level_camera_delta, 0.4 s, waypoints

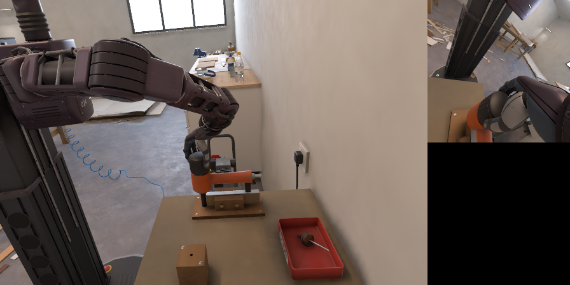R -75 352 653, 0 100 -1, -75 0 66, 49, tips 13 9 105, 18 69 105, 4 70 106, -11 65 102, -23 66 92. Base. Camera 524, -4 41 91, 100 9 0

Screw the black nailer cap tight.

R500500502500597500486t502533492i499481497m500488498r501496499l500500500 B500500500
